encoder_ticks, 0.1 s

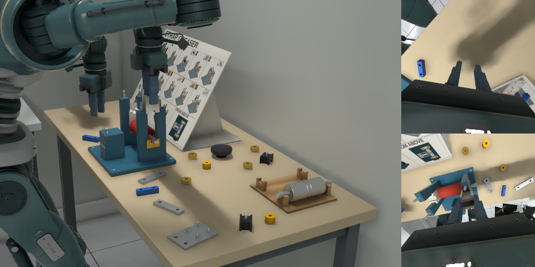R joints 107 45 -107 135 -85 79 88, 306 -141 180, 0 -1 -100, -1 -100 1, 25. L joints 82 59 -114 137 -116 73 -148, 276 206 49, -1 0 -100, 77 64 -1, 30. Torso joints 431. Base. Camera -207 -1340 576, 45 82 -35, 88 -48 1
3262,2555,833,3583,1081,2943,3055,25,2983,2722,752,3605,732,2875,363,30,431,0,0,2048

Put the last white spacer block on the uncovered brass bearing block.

3253,2553,827,3583,1068,2938,3057,15,2983,2722,753,3605,733,2875,363,30,431,0,0,2048
